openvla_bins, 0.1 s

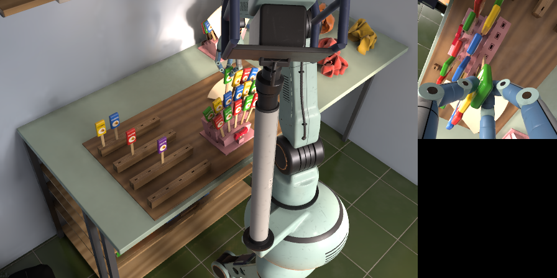R 66 -244 1540, -8 72 68, -68 -54 49, 5, tips 0 -19 146, 6 3 146, -5 3 146. Base. Camera 1242, 6 -68 -73

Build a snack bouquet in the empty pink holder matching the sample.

128 128 129 128 128 128 11 128 128 128 128 128 128 128 128 128 128 128 128
